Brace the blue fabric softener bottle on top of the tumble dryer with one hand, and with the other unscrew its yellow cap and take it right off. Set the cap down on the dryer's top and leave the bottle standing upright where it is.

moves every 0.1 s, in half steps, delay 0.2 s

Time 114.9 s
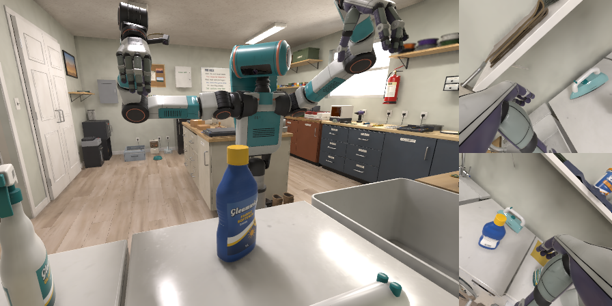C514 R446491401500600500536500407093t515490622i521603619m504605623r487605619l472601598e409504469 L574471385500600500464500593093t515510622i521397619m504395623r487394619l472398598e615459465

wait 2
Ri501500500r500493502l500498501
Ri502500500m501500500r500464501l501481507
Rm502500500r501442485l504457503
Rm502500500r503439464l509440482
Ri501500500r504462462l509452467
Rr503484472
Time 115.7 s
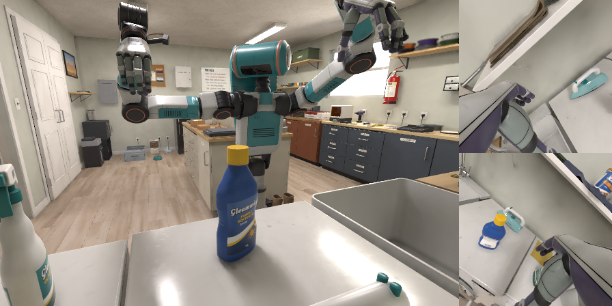C514 R446491401500600500536500407093t515490622i523603619m505605623r487570620l473581605e409504469 L574471385500600500464500593093t515510622i521397619m504395623r487394619l472398598e615459465

Rr501496491l503493484
Rr500499494
R501508498499506497500t500504500i500497501m500496500l501499498 L496508505498498505500
R501520494498514495500t500507500i500494502m500493500 L490524508493498510500
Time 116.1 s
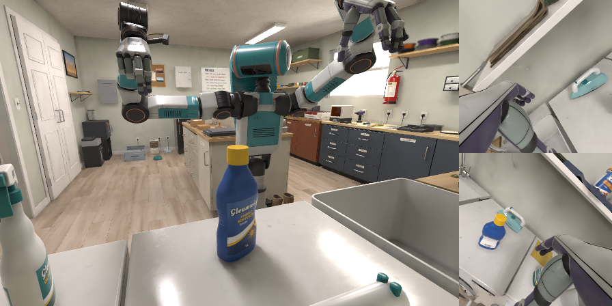C514 R446491401500600500536500407093t515490622i524603619m506605623r491532581l481533573e409504469 L574471385500600500464500593093t515510622i521397619m504395623r487394619l472398598e615459465

R503534488496522489500t500510500i500491503m500490500 L482542511487496518500
R506544483493530486500t500505500i500492502m500495500e495532526 L475558515484494526500
R510554478494536484500t500505500i500497501m500495500e496538524 L469570519482492529500e557552506
R513560475493540481500t500501500i500501500m500499500e497538525 L465578519481490533500e556556508
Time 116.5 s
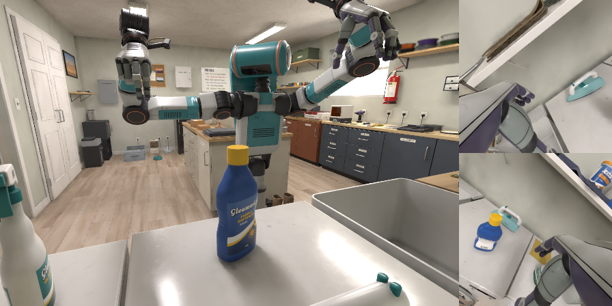C514 R446496399504600498526497404086t515497622i524598621m506598623r491532579l482532571e408507472 L572476386492600494462502593093t515510622i521397619m504395623r487394619l472398598e621463465

R521560474492544479500t500514500i500494501m500492500r500499497l501500498 L462580520479490537500
R528560473492544479500t500501500i500499500m500499500r500500499l501500500 L461586522478490538500
R539552472492544479500t500505500i500497501m500497500r500500499 L460584519478490538500
R549542474492544479500t500495500i500502500m500502500e503506488 L460586519479492537500
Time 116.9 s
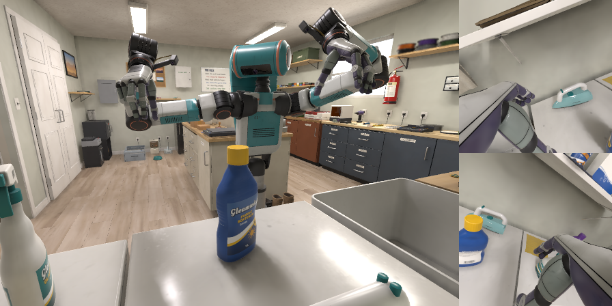C514 R449508393517598490496491401076t515503622i524594622m506593623r491532578l482532570e407514477 L563493389470593478455506589093t515510622i521397619m504395623r487394619l472398598e632476466

R557524476491544481500 L459584519479492537500
R565508479491546481500 L459586517479490537500e511592496
R569496483494546480500 L458586514479490537500e500598496
R570488486492544479500 L457586513477490536500e491608496
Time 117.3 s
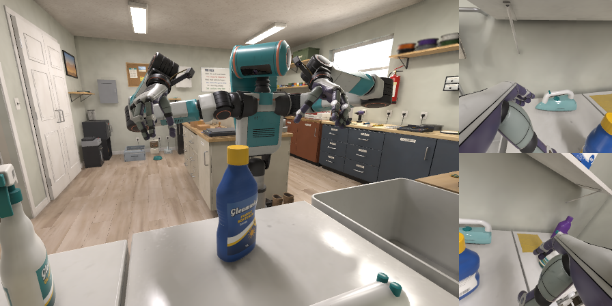C514 R460517387526594477462489408074t515504622i524592622m506592623r491532578l482532570e408514475 L554511393448576461447507585093t515510622i521397619m504395623r487394619l472398598e639494467

R569482488492544479500 L453584512476490538500e478620499
R569480489494544480500 L452586509478490538500e469630506
R573476489494542480500 L451584506476490538500e454648519
R577478489493540481500e561416420 L450584504477490536500e438674540
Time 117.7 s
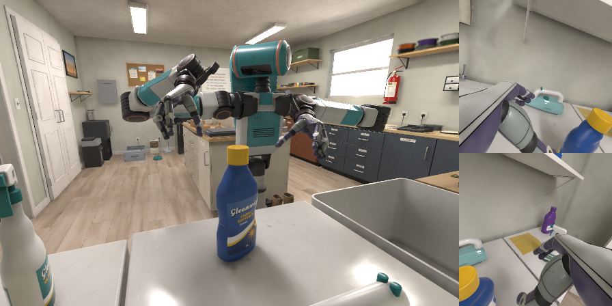C514 R475515383530588463432492427075t515502622i524593622m506593623r491532578l482532570e412502461 L544529395434552446439505579093t515510622i521397619m504395623r487394619l472398598e637518466

R579480486495528487500 L451576497480492530500e425666554
R578482483e565424444 L456566491486494522500e424632556
R567494482501502498500e557440458 L462550487492496514500e432590544
R551500484 L470534484e449550521
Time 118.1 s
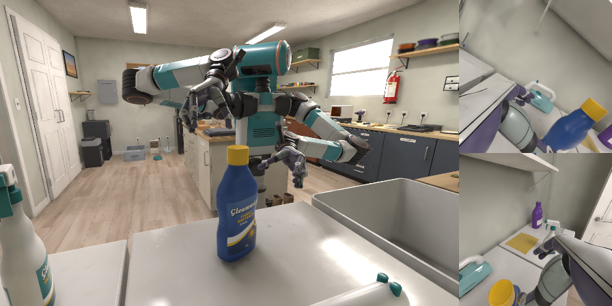C514 R492510379529582451414499449075t515502622i524593622m506593623r491532578l482532570e424485444 L532546395428524435433501575093t515510622i521397619m504395623r487394619l472398598e624551473

R531502490 L482518487
R512500497
L498500499
hold
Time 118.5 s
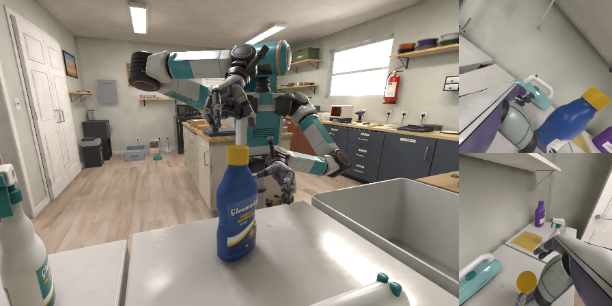C514 R504510376529582451413500450075t515502622i524593622m506593623r491532578l482532570e434476437 L526554392427517433432500574093t515510622i521397619m504395623r487394619l472398598e613564478

R500500500t500501500
R502508495t500504500i500496501m500496500 L490502489t500496500i500503501m500504500r500504500l500502501
R506522487t500508500 L472506474498498499500t500493501m500502500r500505500l500503502
R507538485t501525497i499488501m500488499r500499496l501500497 L455510460t501472502i500513503m500508501e449496472
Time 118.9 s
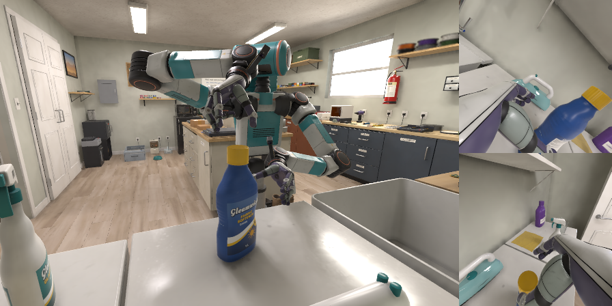C514 R504510376529582451414500450075t515502622i524593622m506593623r491532578l482532570e434476436 L525554392428517433432500574093t515510622i521397619m504395623r487394619l472398598e613564478

R502550490498500499500t500501500i500499500m500499500r500499500l500501500 L444512448t500499500i500501501m500502500r500501500l500501500e439490466
R502552496t500510499i500494501m500493500r500499498l501500500e504504495 L444510448t500493500i500503501m500504500l500501500e438490467
R501546498t499488500i500505499m500504500r500500501l500500502e503498497 L450510455t499510498i500498500r500502500l500502501e448484470
R502532501 L463508466t500508499i500498500m500499500r500501500l500501500e464476468
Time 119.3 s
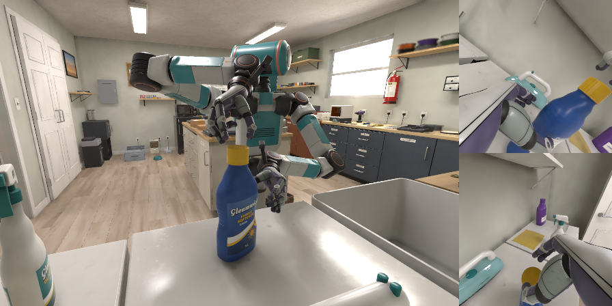C514 R505518373529582450414500450050t516519621i523584623m506584623r491531577l482532569e436478434 L517556383428517433432500573075t516493624i521405621m504401623r488399619l472401600e603564473

R502524501t500490500 L475506478t500508499e479476475
R500514500t500496500i500501500 L486502487r500499500l500499500e490486484
hold
hold
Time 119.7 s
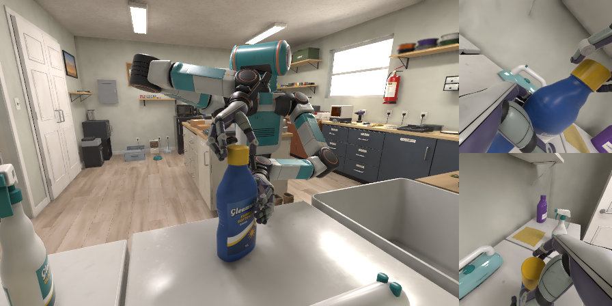C514 R505526373529581450414500450065t515508622i523588623m506588623r491531578l482532570e436478434 L508558375428517433432501573088t515504623i521402621m504401623r488400620l472403600e594559467

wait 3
Rt500501500m500498500 Lt500499500i500502501m500501500r500502500l500501501
Rt500504500i500498500m500495500 Lt500496500i500505501m500504500r500505500l500504502
hold
Rt500503500i500497500m500495500 Lt500496500i500503501m500504500r500504500l501504502
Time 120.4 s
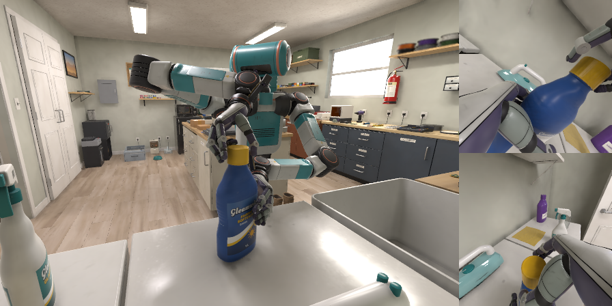C514 R505527373529581450414500450066t515507622i523588623m506588623r491531578l482532570e436479433 L507558375428517433432500573089t515504622i521401621m504400623r488400620l472402600e594559466

Rt500503500i500496500m500495500 Lt500496500i500502501m500504500r500504500l501504502
Ri500496500m500495500 Lt500496500i500505501m500504500r500504500l500504502
Rt500503500i500496500m500495500 Lt500496500i500503501m500504500r500504500l500504502
Rt500503500i500496500m500495500 Lt500496500i500504501m500504500r500504500l500504501
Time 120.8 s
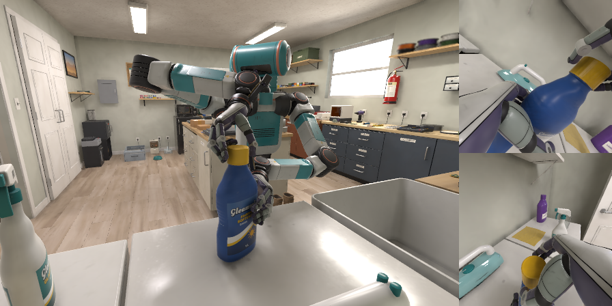C514 R505527373529581450414500450057t515511622i523585623m506581623r491531578l482532570e436479433 L508558375428517433432500573079t515500622i521406622m504405623r488406620l472407603e594559466

Rt500503500i500496500m501500500 Li500505501m500504500r500504500l500504501
Rt500503500i500496500m500501500 Lt500497500i500507501m500504500r500504500l500503501
Rt500503500i500496500m500501500 Lt500497500i500499500m500505500r500504500l500499500
Rt500503500i500496500 Lt500497500i500498500m500505500r500504500l500499500
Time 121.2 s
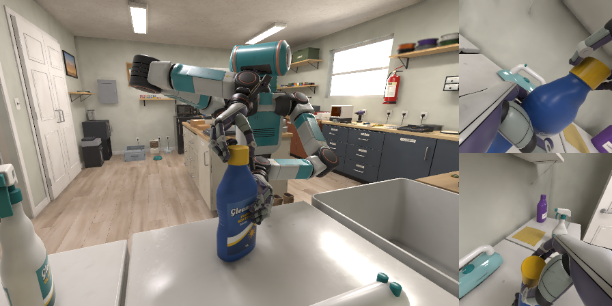C514 R505527373529581450414500450049t515515622i523580623m506578623r491531578l482532570e436479433 L508559375428517433432500573070t515495622i521411623m504410623r488411620l472413605e594559466

Rt500503500i501500500 Lt500497500m500505500r500505500l500503501
Rt499500500i500499500m500499500 Lt500496500m500505500r500505500
Rt502523494i499487498m500487497r500500497l501500499 Lt500496500m500505500r500505500l500504501
Rt505542482i498475495m499476492r500499496l502499496 Lt500489499i500506501m500504499r500501500
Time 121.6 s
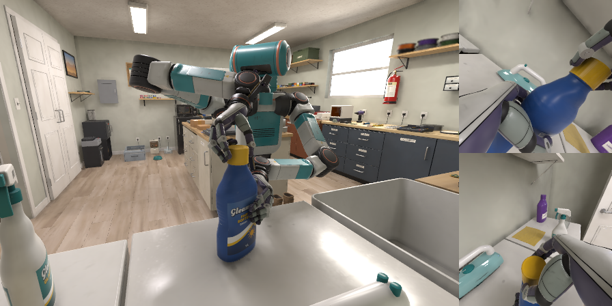C514 R505527373529581450414500450047t515517622i524577623m506579623r491531578l482532570e436479433 L507558375428517433432500573064t515492622i521411623m504416623r488416620l472413605e594559466

Rt507552472i497469492m499470488r500499496 Lt502466492i499519501m500510498
Rr500499496l502500496 Lt505448480i499530499m500516496r500507499
Rt507552471i497469491m499469488r500499496l502500496 Lt506445476i499531498m500518496r500509499
Rt508552470r500499496l501500496 Lt507444474i499532496m500520495r500509499l500501500
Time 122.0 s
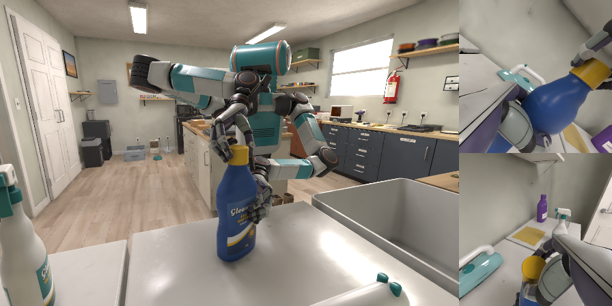C514 R505527373529582450414500449041t515520621i524574623m506577622r491530575l483531567e436479434 L507558375428517433432500573059t515489622i521414623m504417623r488418620l472417606e594559466

Rr500499496l501499496 Lt507444473i499531496r500509499l500502501
R499500502i495471491r500499496l500499496
Rt508553469r500499496 Lm501520495
Rr500499496l500500498
